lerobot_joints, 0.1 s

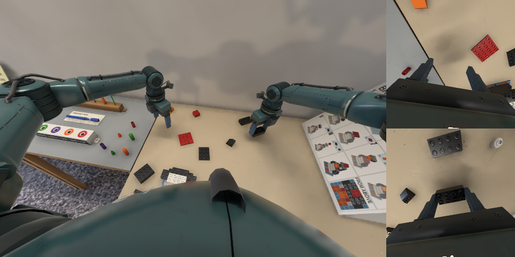R joints 85 26 -112 62 98 -66 4, 571 -209 51, 0 0 -100, 52 -85 0, 63. L joints 76 40 -90 82 81 -80 8, 522 228 89, -1 0 -100, -57 -82 1, 81. Torso joints 398. Base. Head 10 50. Camera 105 13 561, 63 11 -76, 17 -99 0
{"right_j1.pos": 84.7, "right_j2.pos": 26.3, "right_j3.pos": -112.4, "right_j4.pos": 61.9, "right_j5.pos": 97.6, "right_j6.pos": -66.1, "right_j7.pos": 3.6, "right_grip.pos": 57, "left_j1.pos": 76.4, "left_j2.pos": 39.9, "left_j3.pos": -90.1, "left_j4.pos": 81.5, "left_j5.pos": 81.4, "left_j6.pos": -80.1, "left_j7.pos": 7.5, "left_grip.pos": 74, "t1.pos": 397.6, "forward.pos": 0.0, "left.pos": 0.0, "turn_left.pos": 0.0, "pan.pos": 9.9, "tilt.pos": 49.9}

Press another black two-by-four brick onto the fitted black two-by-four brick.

{"right_j1.pos": 88.5, "right_j2.pos": 26.9, "right_j3.pos": -115.2, "right_j4.pos": 70.4, "right_j5.pos": 97.7, "right_j6.pos": -65.4, "right_j7.pos": 12.7, "right_grip.pos": 48, "left_j1.pos": 76.4, "left_j2.pos": 39.9, "left_j3.pos": -90.2, "left_j4.pos": 81.6, "left_j5.pos": 81.3, "left_j6.pos": -80.0, "left_j7.pos": 7.5, "left_grip.pos": 74, "t1.pos": 398.1, "forward.pos": -0.1, "left.pos": 0.0, "turn_left.pos": 0.0, "pan.pos": 9.8, "tilt.pos": 49.9}
